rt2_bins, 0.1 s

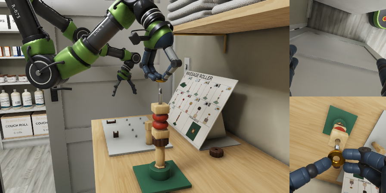R 440 -517 297, 5 -3 -100, -22 97 -4, 15, tips 0 -18 129, 12 15 131, -12 15 130. L 636 241 108, 0 0 -100, -100 0 0, 126, tips 0 75 145, 12 -74 147, -12 -74 147. Base. Camera 141 -995 378, 45 87 -22, 89 -46 -1

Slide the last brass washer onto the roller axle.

0 128 128 123 128 128 128 254 128 128 128 128 128 128 128 128 128 128 128 128 128 128 128 0 128 128 128 128 128 128 128 128 128 128 128 128
